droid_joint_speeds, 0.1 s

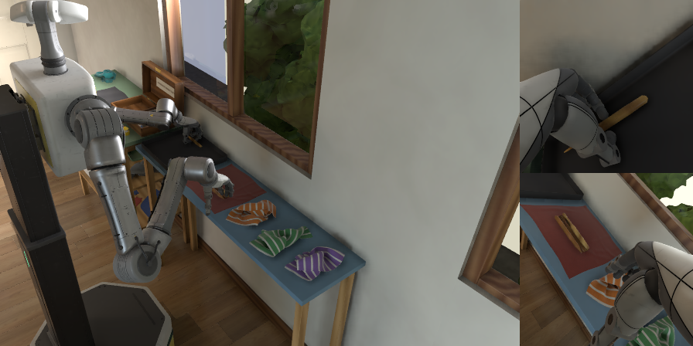R joints -9 34 -15 142 27 -82 11, 416 -264 132, 0 0 -100, 90 43 0, 104, tips 9 -10 133, 25 112 135, 6 113 135, -11 113 131. L joints 22 40 -39 86 19 -49 43, 678 330 8, 5 0 -100, -100 3 -5, 9, tips 17 -32 122, 18 -69 124, 7 -47 80, -11 -43 71. Torso joints 812. Base. Camera -284 -1373 1137, 52 65 -56, 79 -61 3

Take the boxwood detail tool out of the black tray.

[0.00, 0.00, 0.00, 0.00, 0.00, 0.00, 0.00, 0.00, 0.000, 0.000, 0.000, 0.000, 0.000, 0.000, 0.000, 0.000, 0.000, 0.000, 0.000, 0.000, 0.00, 0.00, 0.00, 0.00, 0.00, 0.00, 0.00, 0.90, 0.002, 0.000, 0.009, 0.000, 0.000, 0.000, 0.000, 0.000, 0.000, 0.000, 0.000, 0.000, 0.000, 0.000, 0.000, 0.00]
